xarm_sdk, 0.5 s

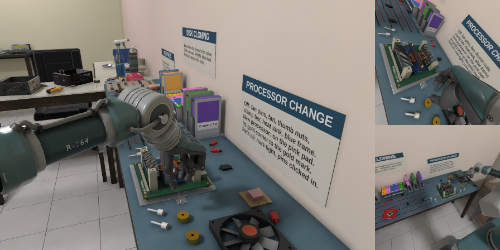R 539 -293 90, 0 1 -100, 84 54 1, 22, tips 15 28 124, 24 65 126, 6 65 125, -10 39 65, -21 39 59. Base. Camera 372 -772 429, 34 86 -38, 93 -37 -1
arm.set_servo_cartesian([538.8, -292.5, 89.7, 179.6, -0.5, 122.4])
arm.set_gripper_position(192)
arm.move_thumb(15.0, 28.4, 124.3)
arm.move_index(23.8, 65.3, 125.7)
arm.move_middle(6.0, 64.8, 124.8)
arm.move_ring(-9.8, 39.5, 64.7)
arm.move_little(-21.3, 39.0, 58.9)
base.move(0.0, 0.0, 0.0)

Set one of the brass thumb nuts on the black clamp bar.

arm.set_servo_cartesian([533.6, -322.1, 50.2, 179.8, 0.3, 136.8])
arm.set_gripper_position(194)
arm.move_thumb(15.1, 28.2, 124.3)
arm.move_index(23.8, 65.4, 125.7)
arm.move_middle(5.9, 64.5, 124.8)
arm.move_ring(-9.8, 40.2, 65.9)
arm.move_little(-21.3, 39.1, 60.0)
